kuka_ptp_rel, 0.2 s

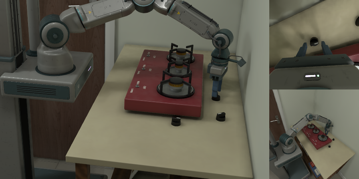R joints -21 66 -40 62 40 65 -1, 725 34 856, 0 0 -100, -27 -96 0, 51. Torso joints 521. Base. Camera 597 -1652 1627, -11 90 -42, 99 14 3

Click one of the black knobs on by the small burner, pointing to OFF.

PTP_REL {A1 0.20, A2 1.54, A3 0.17, A4 -0.42, A5 0.83, A6 -0.99, A7 -0.24}
